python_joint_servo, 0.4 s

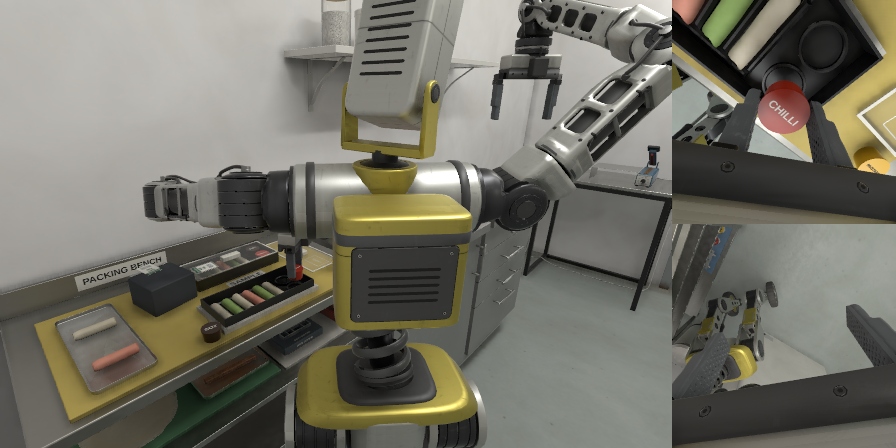R joints 7 136 20 92 -39 109 -163, 301 -356 481, 0 0 -100, 0 -100 0, 110. L joints 75 49 -89 120 -104 87 144, 363 170 76, 0 0 -100, 96 -29 0, 43. Torso joints 458. Base. Camera -533 111 537, 94 -6 -35, -6 -100 0
right.servo_j([0.124, 2.381, 0.351, 1.612, -0.686, 1.898, -2.844])
right.gripper.move(0.110)
left.servo_j([1.309, 0.859, -1.546, 2.098, -1.808, 1.511, 2.521])
left.gripper.move(0.043)
torso.move(0.458)
base.move(0.000, 0.000, 0.000)

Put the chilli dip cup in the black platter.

left.servo_j([1.261, 0.855, -1.571, 2.076, -1.865, 1.470, 2.522])
left.gripper.move(0.042)
